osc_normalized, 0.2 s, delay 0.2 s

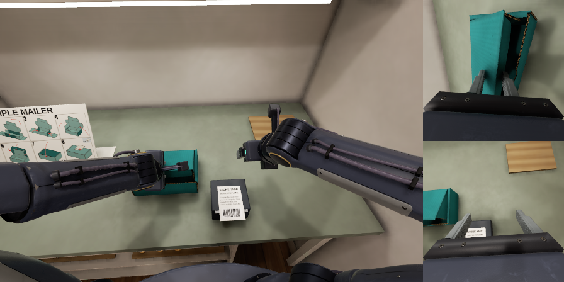R 403 -163 1074, 57 0 -82, 0 -100 0, 95. L 438 135 974, 59 0 -81, -81 1 -59, 35. Base. Head -4 46. Camera 51 -6 1505, 69 -5 -72, -7 -100 0

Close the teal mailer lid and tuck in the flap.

[0.000, 0.000, 0.000, 0.000, 0.000, 0.000, -0.73, -0.037, -0.002, -0.013, 0.001, 0.195, 0.000, -0.35, 0.000, 0.000, 0.000, 0.000, 0.000]
